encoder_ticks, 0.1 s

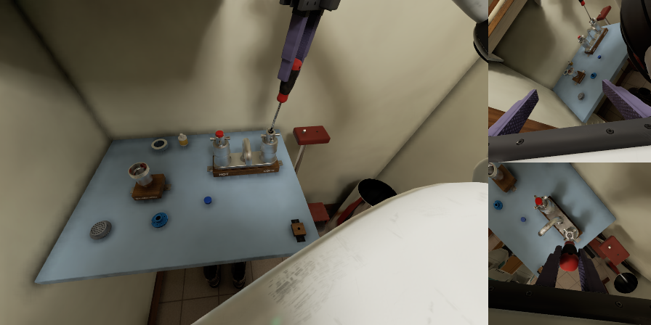R joints 121 59 -92 87 -72 108 17, 465 -347 321, 8 11 -99, 27 -96 -8, 31. L joints -10 39 100 141 -43 110 -43, 204 316 331, 70 -60 -38, -68 -42 -60, 128. Torso joints 350. Base. Head -30 48. Camera 137 -39 498, 58 -33 -74, -50 -87 0
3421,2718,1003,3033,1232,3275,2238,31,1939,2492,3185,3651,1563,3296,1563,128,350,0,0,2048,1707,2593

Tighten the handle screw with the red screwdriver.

3438,2721,971,3040,1236,3255,2526,27,1939,2493,3182,3652,1561,3294,1564,128,350,0,0,2048,1707,2593
